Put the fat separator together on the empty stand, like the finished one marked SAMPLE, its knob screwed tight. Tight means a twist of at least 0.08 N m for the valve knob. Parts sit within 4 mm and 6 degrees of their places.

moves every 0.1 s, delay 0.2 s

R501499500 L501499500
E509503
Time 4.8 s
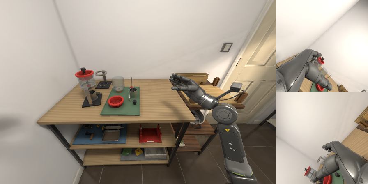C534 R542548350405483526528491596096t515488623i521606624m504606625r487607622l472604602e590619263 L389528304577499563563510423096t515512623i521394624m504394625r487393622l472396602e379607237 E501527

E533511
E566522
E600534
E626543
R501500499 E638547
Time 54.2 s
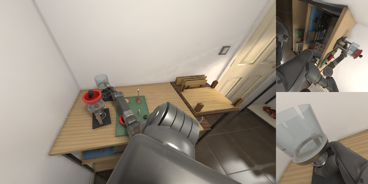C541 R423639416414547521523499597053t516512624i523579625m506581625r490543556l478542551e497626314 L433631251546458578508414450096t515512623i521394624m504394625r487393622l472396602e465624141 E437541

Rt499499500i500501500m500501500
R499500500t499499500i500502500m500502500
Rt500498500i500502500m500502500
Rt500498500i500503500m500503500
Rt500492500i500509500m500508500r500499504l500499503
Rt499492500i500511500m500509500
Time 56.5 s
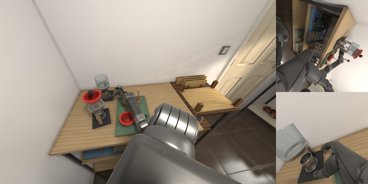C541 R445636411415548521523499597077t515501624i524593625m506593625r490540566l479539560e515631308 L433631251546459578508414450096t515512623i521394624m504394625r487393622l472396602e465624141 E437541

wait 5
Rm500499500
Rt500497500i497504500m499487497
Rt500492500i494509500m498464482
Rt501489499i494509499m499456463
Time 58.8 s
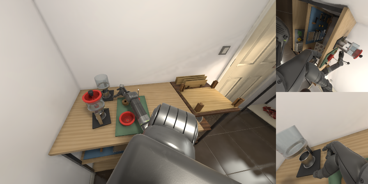C541 R452632404417552518519498598051t515502625i515592626m506544574r490540566l479539560e523632305 L433631251546458578508414450096t515512623i521394624m504394625r487393622l472396602e465624141 E437541

R537489454499493491500t500513500i500487500
R539492456499493491500i500488500
R542493460499493491500t500501500i500497500
R545494464499493491500t500506499i500492499m500500498r500501498l500501498
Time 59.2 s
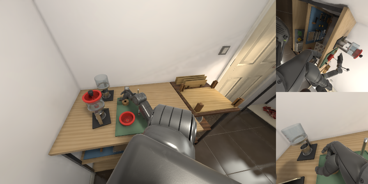C541 R466628386422562511511496599031t515516625i515581625m506544574r490540566l479539560e540631296 L433631251546458578508414450096t515512623i521394624m504394625r487393622l472396602e465624141 E437541

R549496468499493491500t500501500i500497500m501500500r500501500l500501500
R551498472499493490500t500503500i500495500
R553500477499493490500t501509499i501490499m500500498r500500499l501500499
R553502483499493491500t500499500i500501500m500500501r500499501l501499500
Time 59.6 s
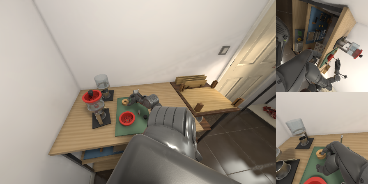C541 R481626373429570504503497600023t515521624i515574625m506544573r490540565l478539559e559625286 L433631251546458578508414450096t515512623i521394624m504394625r487393622l472396602e465624141 E437541

R547506490499494492500
R538509495499495494500i499506501m500500502r500500501l500500501
R522512498499496495500
R508512499
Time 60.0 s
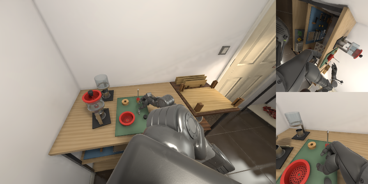C541 R504627363439579497493498600019t515523624i516571625m507544574r490540566l479539559e576611277 L433631251546458578508414450096t515512623i521394624m504394625r487393622l472396602e464624142 E437541

R500508500500499498500
hold
hold
hold
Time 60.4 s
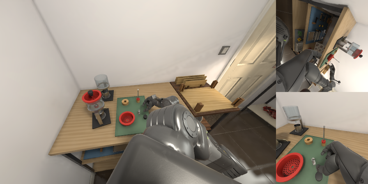C541 R510632362443582494489499599023t515521624i515573626m507544574r490540566l479539559e579608275 L433631251546459578508414450096t515512623i521394624m504394625r487393622l472396602e464624142 E437541

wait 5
R491506499499499500500
R483513499t500503500i500496500
R480516499
R482514499t501508499i501492498m500500498r500500498l500500499
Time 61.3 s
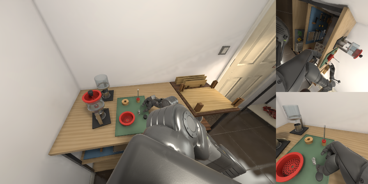C541 R509633362443582493488500599023t515521624i515573626m507544574r490540566l479539559e579608275 L433631251546458578508414450096t515512623i521394624m504394625r487393622l472396602e464624142 E437541

R486511498t500501500i500498500m499500500r500500501l500500501
R489509498t500504499i500495499m500500499r500500499l500500499
R493505499t499499501i499502501m500500501r500500501l500500501
hold
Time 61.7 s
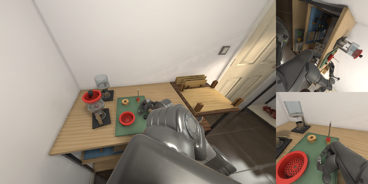C541 R503639362443582493488500599015t515526624i516567625m506544574r490540566l479539559e575613276 L433631251546459578508414450096t515512623i521394624m504394625r487393622l472396602e465624142 E437541

hold
Rt500502500i500497500
Rt500506500i500494500
Rt500506500
Rt500506500i500494500
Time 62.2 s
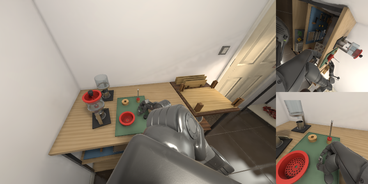C541 R501640362443582493488500599015t515525625i515568626m506543574r490540566l478539560e573614276 L433631251546458578508414450096t515512623i521394624m504394625r487393622l472396602e465624142 E437541

R499499500t500505500i501494500
Rt500505500i501494500
Rt500505500i501494500
Rt500504498i500495498l500500499
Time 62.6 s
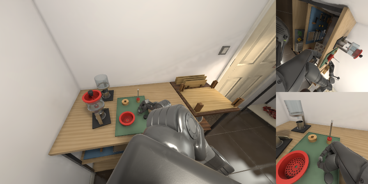C541 R501640362443582493488500599005t515532625i515561626m506544574r490540566l478539560e573614276 L433631251546458578508414450096t515512623i521394624m504394625r487393622l472396602e465624142 E437541

Rt501508497i501491497m500500497r500500497l501500498
Rt501511496i502489496l501500497
Ri502490496m500500497r500500497
Rt501512496i502489496m500500497r500500497l501500497
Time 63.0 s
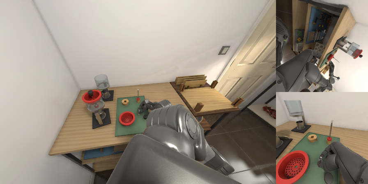C541 R501640362443582493488500599003t515533625i516559626m506544574r490540565l478539559e573614276 L433631251546458578508414450096t515512623i521394624m504394625r487393622l472396602e465624142 E437541

Rt501512497m500500497r500500497
Rm500500497l500500498
Rt502511497m500500497r500500497l500500498
hold
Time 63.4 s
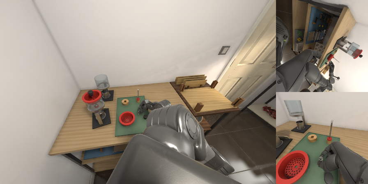C541 R501640362443582493488500599002t515534624i516558625m507544570r490540561l479539556e573614276 L433631251546458578508414450096t515512623i521394624m504394625r487393622l472396602e465624142 E437541

R499494500m500500497r500501497l500501498
R499484500
R499473501500501500500i501490497m500500497l500501498
R499465503500502500500r499501499
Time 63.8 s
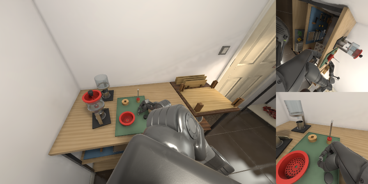C541 R501640362443582493488500599002t515534624i516558625m507544567r491540559l479539554e574614276 L433631251546458578508414450096t515512623i521394624m504394625r487393622l472396602e465624142 E437541

R498459509500504500500
R497456518500507500500m500501498r499501499l500501499
R496456527500509500500
R496457533500511500500
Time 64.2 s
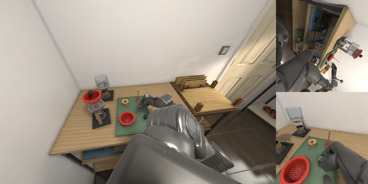C541 R502627363443582495491500600002t515534624i516559626m507544564r490541557l479541552e575612281 L433631251546458578508414450096t515512623i521394624m504394625r487393622l472396602e465624142 E437541

R497458537500511499500r500501499
R497460539500511499500
R496462540500511500500
R496466540500510500500
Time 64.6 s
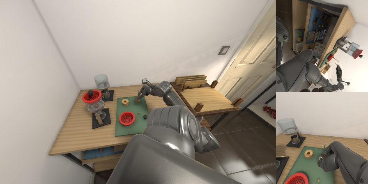C541 R501610375443582502504500600002t515534624i516559626m507545562r490542556l478542551e574611300 L433631251546459578508414450096t515512623i521394624m504394625r487393622l472396602e465624142 E437541

R496475538500510500500e493482540
R496488532500508500500
R497501522500506500500
R498508510
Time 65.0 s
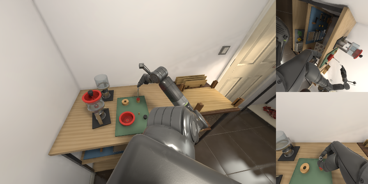C541 R500597391444582510518501598002t515534624i516559626m507545562r490543556l478542551e570605319 L433631251546459578508414450096t515512623i521394624m504394625r487393622l472396602e465624141 E437541

R499509502
hold
R498501499
hold
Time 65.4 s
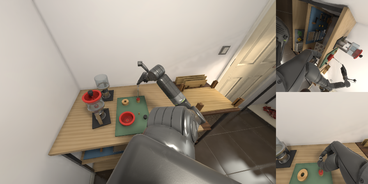C541 R500599397444582512523501597002t515534624i516559626m507545562r490543556l478542551e569604322 L433631251546459578508414450096t515512623i521394624m504394625r487393622l472396602e465624141 E437541

hold
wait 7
R499500499
R498502499
R498504499501500499500
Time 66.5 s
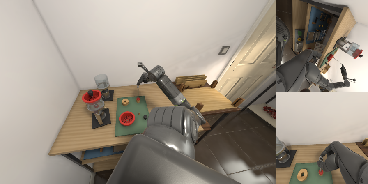C541 R500600397444582513523501597002t515534624i516559626m507545562r490543556l478542551e569604322 L433631251546459578508414450096t515512623i521394624m504394625r487393622l472396602e465624141 E437541

R498505499
R499505499
R498505499
R498505500
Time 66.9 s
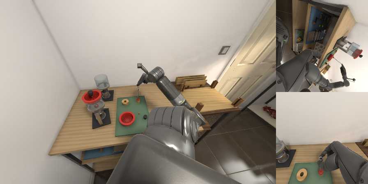C541 R500602397445582513523500597002t515534624i516559626m507545562r490543556l478542551e569604321 L433631251546459578508414450096t515512623i521394624m504394625r487393622l472396602e465624141 E437541

R499505500
R499505500
R499506499
R498504499
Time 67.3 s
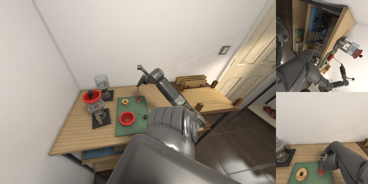C541 R500604397445582513523500597002t515534624i516559626m507545562r490543556l478542551e569605319 L433631251546459578508414450096t515512623i521394624m504394625r487393622l472396602e465624141 E437541

hold
R498500500
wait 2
R499509499
R499519499
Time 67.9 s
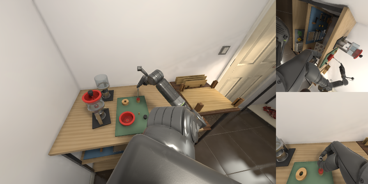C541 R500606397445582513523500597002t515534624i516559626m507545562r490543556l478542551e569606318 L433631251546459578508414450096t515512623i521394624m504394625r487393622l472396602e465624141 E437541

R499527499e502508484
R499528500e501508485
R499530499e500509484
R498529499e499510485
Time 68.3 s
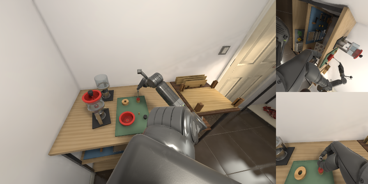C541 R500610396445582513523500597002t515534624i516559626m507545562r490543556l478542551e569608315 L433631251546459578508414450096t515512623i521394624m504394625r487393622l472396602e465624141 E437541

R498527499e498508487
R498523500e498507489
R499518500e498505491
R499512500t501508498i501492498e499504494
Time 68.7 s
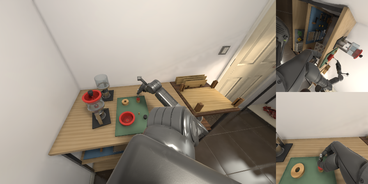C541 R500623396445582513523500597002t515534624i516559626m507545562r490543556l478542551e569612310 L433631251546459578508414450096t515512623i521394624m504394625r487393622l472396602e465624141 E437541

Rt500503499i500497499
Rt500499500i500501500
R498499499t500499500i500501500
Rt500498500i500502500
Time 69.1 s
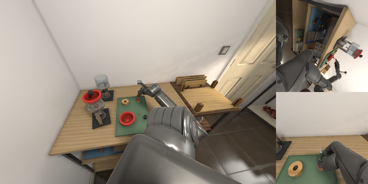C541 R500629396445582513523500597003t515534624i516559626m507545562r490543556l478542551e568613307 L433631251546459578508414450096t515512623i521394624m504394625r487393622l472396602e465624141 E437541

Rt500498500i500502500
R499499500t500494500i499506500m500500502r500499501l500499501
Rr500497503
Rm500499507r500498506l501498505
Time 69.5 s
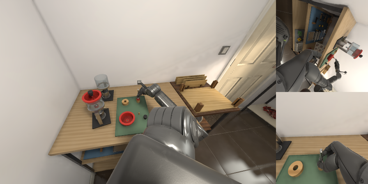C541 R499629396445582513523500597006t515532625i516561626m507545562r490543556l478542551e568613307 L433631251546459578508414450096t515512623i521394624m504394625r487393622l472396602e465624141 E437541

Rm500499504l501499504
Ri500501499m500499507r500500503l501498504
Rm499500505r500500502l500500504
Rm499500505r500500502l500500504
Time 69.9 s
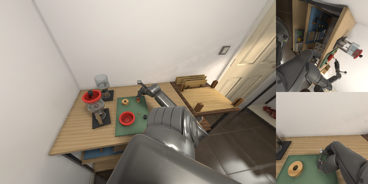C541 R500629396445582513523500597014t515527625i515567626m507544568r490540561l479540555e568613307 L433631251546459578508414450096t515512623i521394624m504394625r487393622l472396602e465624141 E437541

Rr500500502
R499497500t500501500i500498500m500500502r500500503
R499489499t501505499i501496499m500500501r500500502
R499480499500500501500t500501500i500499500m500500501r500500502
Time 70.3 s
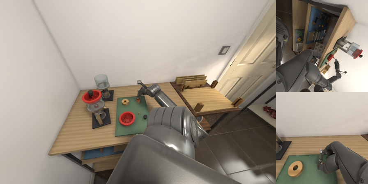C541 R500629396445582513523500597014t515526625i515568625m506544573r490540563l478539559e568613307 L433631251546459578508414450096t515512623i521394624m504394625r487393622l472396602e465624141 E437541

R500473498t500504499i500498499
R500472498t500506499i500495499m500500498r500500498l501500498
R500477499t501509498i501492498m500500497r500500497
R499483499m500500497l501500497
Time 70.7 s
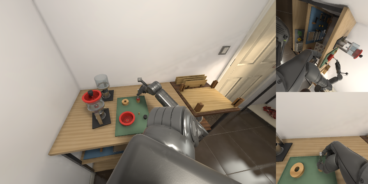C541 R500623396444582513523500597010t515529624i515566625m506543574r490540566l478539560e569612309 L433631251546459578508414450096t515512623i521394624m504394625r487393622l472396602e465624141 E437541

Rt499494501i499504501m500500502r500500502l500500502
Rt499491502m500500502r500500502l500500502
Ri499506502
R499499500m500500501r500500501
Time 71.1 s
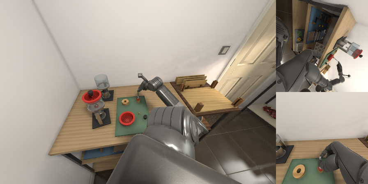C541 R500616396444582513523500597000t516536623i516560623m506543571r490540564l479539557e569610312 L433631251546459578508414450096t515512623i521394624m504394625r487393622l472396602e465624141 E437541

Rt500499500
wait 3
R498499499
hold
hold
R498499500
Rt500505500i500495500
hold
Rt500505500i500495500
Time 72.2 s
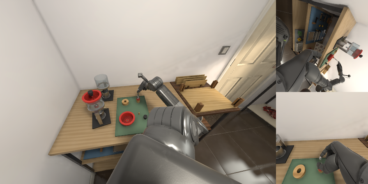C541 R500616396444582513523500597011t515528624i515566625m506543574r490540566l479539559e569610312 L433631251546459578508414450096t515512623i521394624m504394625r487393622l472396602e465624141 E437541

Rt500504500i500495500
Rt500504500i501495500
Rt500504500i501494500
Rt500504500i501494500
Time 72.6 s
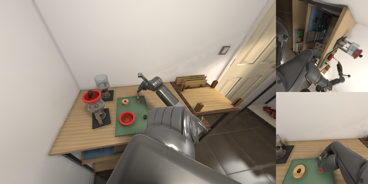C541 R500616396444582513523500597004t515533624i515561626m506543574r490540566l479539559e569610312 L433631251546459578508414450096t515512623i521394624m504394625r487393622l472396602e465624141 E437541

Rt500505500
Rt500504498i500496498
Rt501507497i501493496m500500497r500500497l500500497
hold
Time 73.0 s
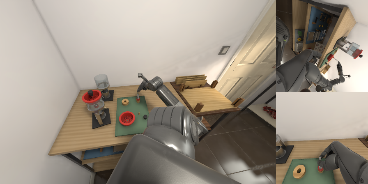C541 R500616396444582513523500597000t515536625i516556626m506543574r490540566l479539559e569610312 L433631251546459578508414450096t515512623i521394624m504394625r487393622l472396602e465624141 E437541

Rt501509498i502491498m500500497r500500497
Rm500500497r500500497l501501498
Ri501491498m500500497r500500497l501501498
hold
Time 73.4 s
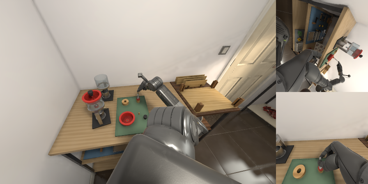C541 R500616396444582513523500597000t515537624i516556625m506543571r490540563l479539557e569610312 L433631251546459578508414450096t515512623i521394624m504394625r487393622l472396602e465624141 E437541

Rm500500497r500501497l500500498
hold
hold
Rm500501498r500501499l500501498
hold
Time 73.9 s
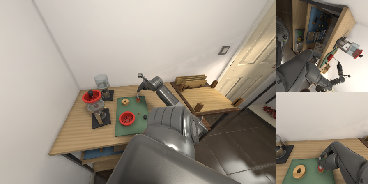C541 R500616396444582513523500597000t515537625i516555626m506543567r490540560l479540554e569610312 L433631251546459578508414450096t515512623i521394624m504394625r487393622l472396602e465624141 E437541

hold
R498500499r499501499
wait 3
R498498500
R498496500
R498492500
R498486500e503494506
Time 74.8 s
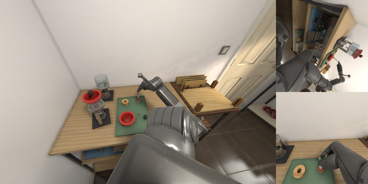C541 R500616396444582513523500597000t515537625i516555626m506544565r489542557l478541552e569610312 L433631251546459578508414450096t515512623i521394624m504394625r487393622l472396602e465624141 E437541

R496480500e503491511
R494474500500499500500
R490467502500498500500
R484462504500497500500
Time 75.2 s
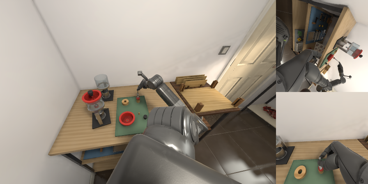C541 R500612396444582513523500597000t515537625i516555626m506544565r489542557l478541552e570608314 L433631251546459578508414450096t515512623i521394624m504394625r487393622l472396602e465624141 E437541

R477460506500496500500
R471458507500495500500
R465458509500495500500
R461459510500495500500e485461543
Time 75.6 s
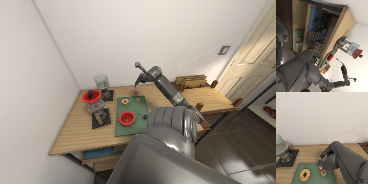C541 R494598397443582511520500598000t515537625i516555626m506544565r489542557l478541552e568602325 L433631251546459578508414450096t515512623i521394624m504394625r487393622l472396602e465624141 E437541

R457461511500494500500e485455541
R454463511500494500500
R452465511500494500500
R451466512501494500500
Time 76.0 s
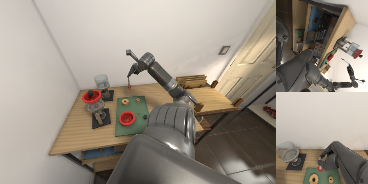C541 R480583401443582507512501599000t515537625i516555626m506544565r489542557l478541552e562588342 L433631251546459578508414450096t515512623i521394624m504394625r487393622l472396602e465624141 E437541

R451468512501494500500
R450470512500494500500
R449472513500494500500
R448475513500494501500e466423507
